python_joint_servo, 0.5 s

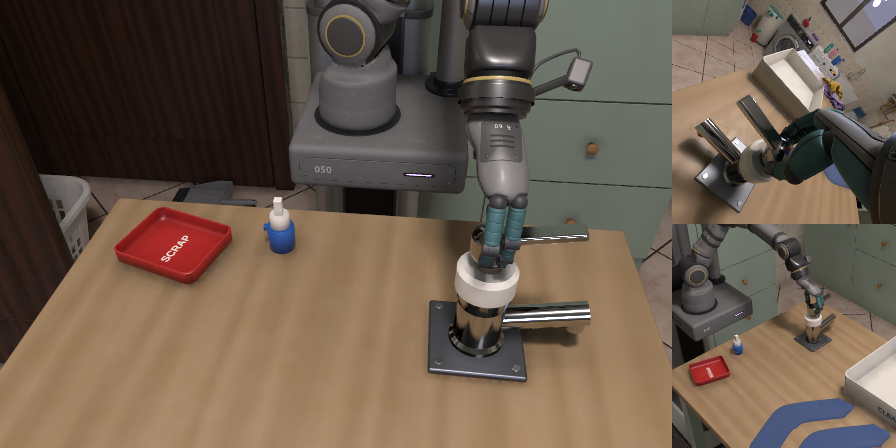R joints 104 -34 110 91 31 41 3, 544 185 144, 0 0 -100, 100 0 0, 31, tips 12 19 104, 18 62 105, 2 63 105. Torso joints 458. Camera 985 105 516, -76 -12 -63, -14 99 -3
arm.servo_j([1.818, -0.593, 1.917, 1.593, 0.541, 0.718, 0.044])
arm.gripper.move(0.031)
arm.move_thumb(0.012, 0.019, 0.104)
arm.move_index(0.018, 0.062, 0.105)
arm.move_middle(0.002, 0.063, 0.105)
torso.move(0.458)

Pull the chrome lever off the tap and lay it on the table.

arm.servo_j([1.812, -0.581, 1.888, 1.545, 0.523, 0.774, 0.056])
arm.gripper.move(0.016)
arm.move_thumb(0.017, 0.058, 0.085)
arm.move_index(0.017, 0.035, 0.095)
arm.move_middle(0.004, 0.048, 0.100)
